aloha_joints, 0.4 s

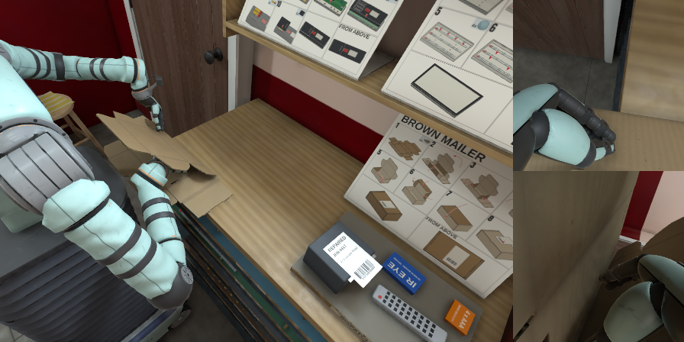R joints 15 39 -57 128 4 -48 -12, 359 -36 861, 83 4 -55, -1 100 5, 81, tips 11 -11 103, 18 89 104, 3 89 105. L joints 41 49 -44 118 95 -102 148, 392 106 900, -29 -68 -68, -54 -47 70, 0, tips 12 -35 103, 18 -42 105, 3 -41 104. Torso joints 277. Base. Camera 46 -661 1536, 52 45 -72, 71 -70 7
[0.721, 0.853, -0.769, 2.061, 1.657, -1.788, 2.590, 0.00, 0.012, -0.035, 0.103, 0.018, -0.042, 0.105, 0.003, -0.041, 0.104, 0.258, 0.672, -0.991, 2.241, 0.063, -0.832, -0.213, 1.00, 0.011, -0.011, 0.103, 0.018, 0.089, 0.104, 0.003, 0.089, 0.105, 0.277, 0.000, 0.000, 0.000]

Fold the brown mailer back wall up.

[0.716, 0.850, -0.747, 2.022, 1.706, -1.764, 2.525, 0.00, 0.012, -0.037, 0.103, 0.017, -0.040, 0.104, 0.003, -0.041, 0.104, 0.254, 0.666, -0.996, 2.216, 0.059, -0.825, -0.210, 0.91, 0.037, -0.002, 0.103, 0.030, 0.087, 0.104, 0.003, 0.089, 0.106, 0.276, 0.000, 0.000, 0.000]
